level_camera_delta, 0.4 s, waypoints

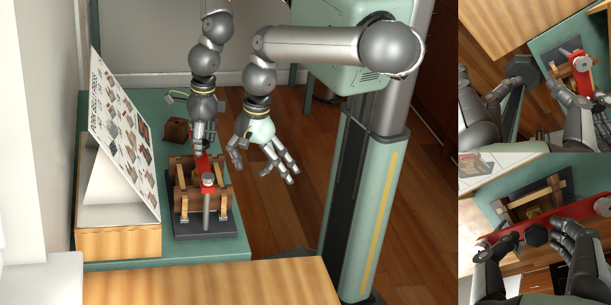R -19 880 1379, 0 100 1, 13 -1 99, 52, tips 0 -35 145, 23 34 146, 0 34 147, -23 33 146. L 102 855 1244, 0 100 0, -92 0 39, 38, tips 0 29 145, 23 -102 129, 0 -27 146, -23 -103 129. Base. Camera 1078, 3 55 84, 100 -6 0

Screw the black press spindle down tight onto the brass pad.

R502500501499395500499t500500500i500500500m500500500r500500500 L500500500500500500499t500500500i500500500m500500500r500500500 B500500500
